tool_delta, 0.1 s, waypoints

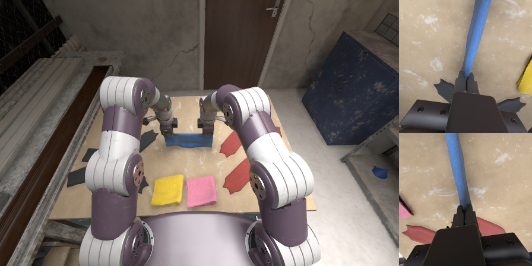R 37 669 511, 0 100 10, 0 -10 100, 7. L -144 670 514, 1 99 10, 1 10 -99, 6. Base. Head 0 52. Camera 1599, 0 79 61, 100 0 0

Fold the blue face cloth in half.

R499493507500500500501 L500508507500500500499 B500499500 E499501
